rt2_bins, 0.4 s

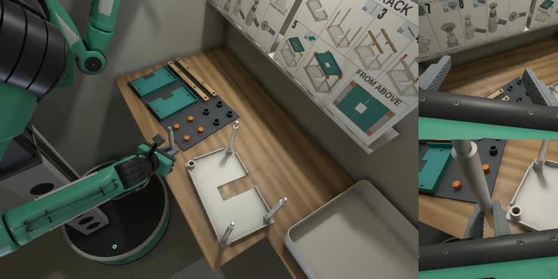R 291 -220 923, 73 35 -58, 43 -90 0, 15. L 556 154 1233, 75 -45 -48, -54 -84 -6, 110. Base. Camera 137 -609 1610, 34 44 -83, 84 -54 6

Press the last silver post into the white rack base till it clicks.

0 138 121 126 128 128 128 255 128 128 128 128 128 128 0 128 128 128
